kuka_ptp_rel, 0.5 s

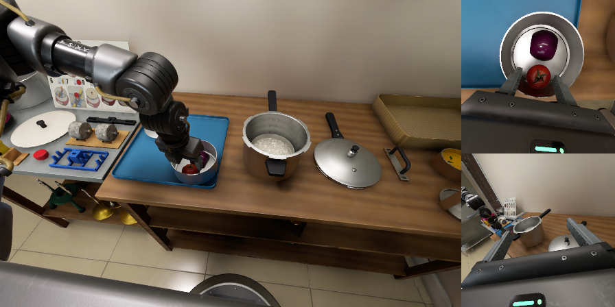R joints -14 53 61 134 -59 25 -89, 396 -393 276, 71 70 -7, 70 -71 -8, 110. L joints 111 28 -112 128 -69 -3 -5, 457 181 68, 18 -3 -98, -22 -98 -1, 62. Torso joints 607. Base. Head 8 49. Camera 127 10 519, 65 9 -76, 13 -99 0

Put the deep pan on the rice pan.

R: PTP_REL {A1 0.12, A2 0.17, A3 -0.20, A4 -0.04, A5 0.08, A6 -0.12, A7 0.11}
L: PTP_REL {A1 12.29, A2 4.75, A3 -1.99, A4 -4.68, A5 0.58, A6 13.34, A7 -8.56}
L: GRIP(19.5)
